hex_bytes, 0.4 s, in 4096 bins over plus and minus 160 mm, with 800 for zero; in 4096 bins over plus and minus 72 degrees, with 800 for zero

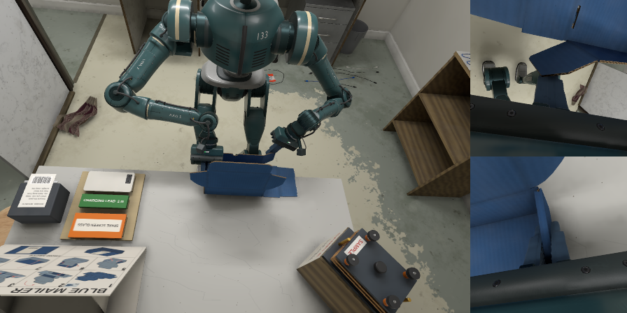R -20 850 423, -1 74 -67, -100 -1 1, 8. L 224 861 555, -49 86 -13, -87 -49 0, 0. Base. Camera 1687, 9 85 52, 99 -10 0

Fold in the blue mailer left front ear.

800800800800800800F53AA07D88348747AB811FFF800800800
